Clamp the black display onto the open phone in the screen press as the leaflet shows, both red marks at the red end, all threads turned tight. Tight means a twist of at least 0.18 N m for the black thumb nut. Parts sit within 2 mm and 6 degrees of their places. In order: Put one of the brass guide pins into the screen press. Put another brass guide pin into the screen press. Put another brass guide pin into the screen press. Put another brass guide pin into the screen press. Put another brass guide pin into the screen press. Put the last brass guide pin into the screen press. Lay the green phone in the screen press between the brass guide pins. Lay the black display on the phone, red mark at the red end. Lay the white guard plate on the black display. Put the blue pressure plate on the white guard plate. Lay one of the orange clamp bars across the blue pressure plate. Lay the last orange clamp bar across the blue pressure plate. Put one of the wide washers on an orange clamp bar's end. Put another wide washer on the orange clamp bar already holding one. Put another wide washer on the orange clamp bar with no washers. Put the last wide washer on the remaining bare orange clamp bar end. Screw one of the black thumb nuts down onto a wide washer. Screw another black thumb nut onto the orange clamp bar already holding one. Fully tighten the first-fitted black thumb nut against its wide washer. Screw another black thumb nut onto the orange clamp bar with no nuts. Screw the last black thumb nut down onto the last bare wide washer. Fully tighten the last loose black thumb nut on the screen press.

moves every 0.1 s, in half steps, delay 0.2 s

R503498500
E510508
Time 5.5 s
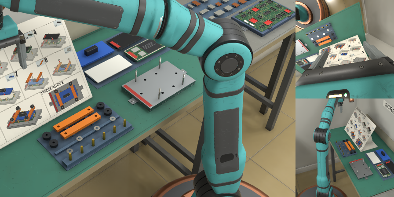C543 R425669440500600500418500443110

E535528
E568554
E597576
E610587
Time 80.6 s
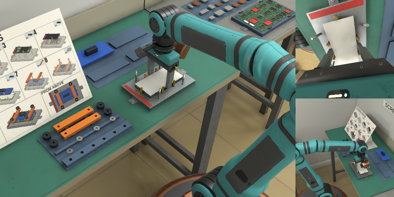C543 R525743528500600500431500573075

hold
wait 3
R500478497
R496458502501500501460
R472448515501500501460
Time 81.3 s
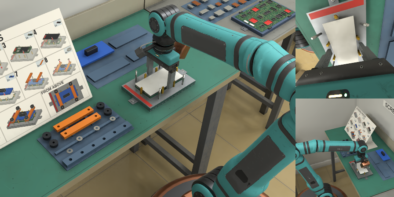C543 R525743528500600500431500573085

R444450533500500500460
R412464552500500500477
R394474562
R384482567
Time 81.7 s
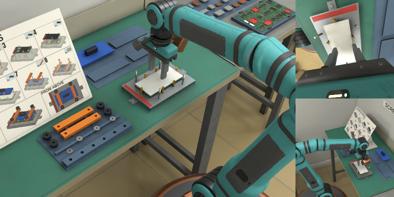C543 R521736530500600500432500573041

R382488570
R382492570
R380498568
R382500570
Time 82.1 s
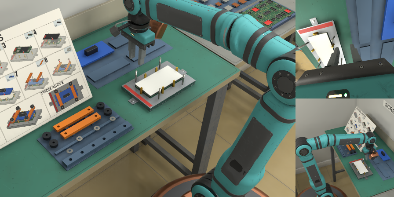C543 R502732542500600500431500573034

R382504570
R386510568
R391516562
R415522549
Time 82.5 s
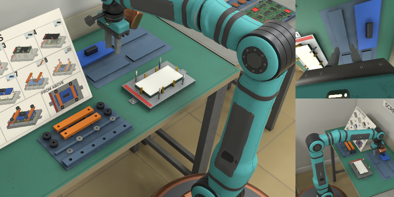C543 R482732554500600500431500573034

R440524534
R468516519
R487508507
hold
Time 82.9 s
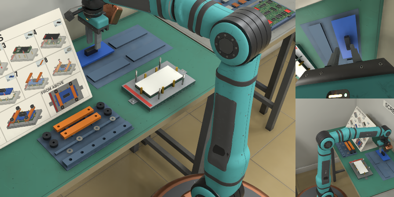C543 R466736563500600500431500573034

hold
hold
hold
R501518499
R501534499
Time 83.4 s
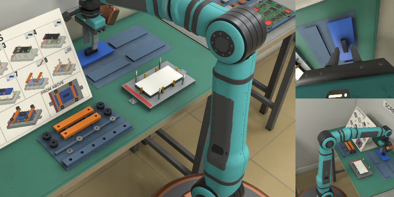C543 R464737564500600500431500573034

R503540500
R503532500
hold
R501506499
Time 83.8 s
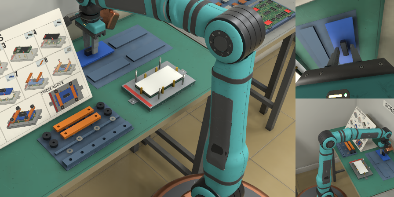C543 R464742564500600500431500573034

hold
R501500499500500500476
hold
hold
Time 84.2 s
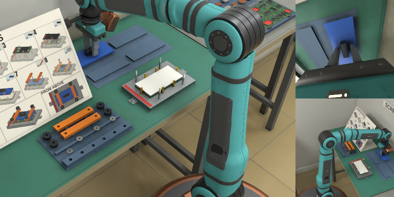C543 R464744564500600500431500573034

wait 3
R504480498
R511464494
R533446479
R560440463
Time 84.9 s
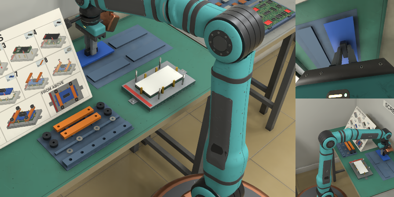C543 R464744564500600500431500573018

R585442448
R599452442
R606462438
R607470436
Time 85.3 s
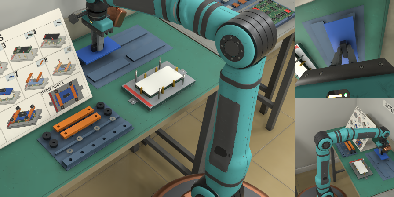C543 R472735559500600500431499573018

R608474435
R611478435
R611480435
R611484435
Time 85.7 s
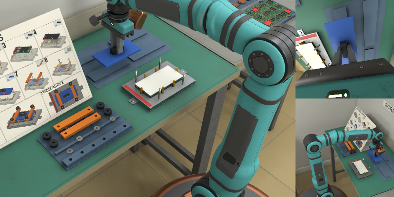C543 R490730549499600500432499573018

R610490433
R608496435
R599506439
R585516448
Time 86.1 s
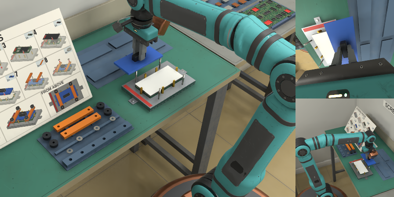C543 R509728538499600500431499573018

R556528464
R528536482
R511528494
hold
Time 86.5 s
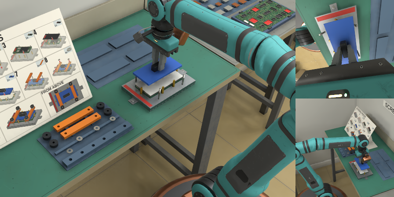C543 R524730529499600500431499573018

R501502499
hold
hold
R501500499
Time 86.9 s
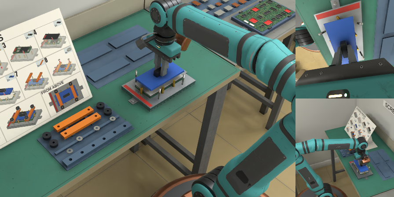C543 R525734528500600500431500573018

R501504499
R501512499
R501516499
R501518499
R501516499
